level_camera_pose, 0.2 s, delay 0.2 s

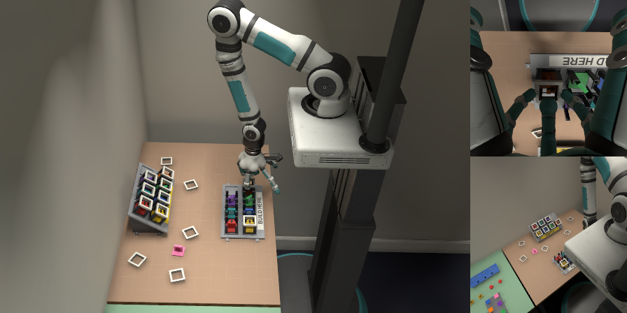R 96 1304 1374, 0 100 0, -81 0 -59, 96, tips 0 -119 127, 111 -36 129, 17 24 148, 12 -17 93, -28 -10 148. Base. Camera 2219, 2 65 76, 100 -3 0
R524826594500600500419500441096t500500500i500500500m500500500r500500500l500500500 B500500500

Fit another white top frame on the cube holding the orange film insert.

R524826593500600500419500441100m503505499l493498500
